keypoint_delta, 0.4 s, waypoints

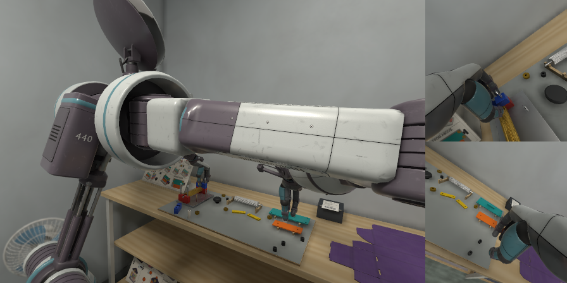R 299 374 772, -1 100 0, 56 0 83, 29, tips 21 33 153, 30 83 155, 6 82 154. L -47 459 1326, 0 100 0, -59 0 -81, 30, tips 21 -32 153, 30 -83 155, 6 -83 155. Camera 550, 1 14 99, 100 -4 0

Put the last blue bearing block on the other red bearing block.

R500500500503500504497500496t500500500i500501500m500500500 L491431483501501505501501494t500499500i500500500m500500500
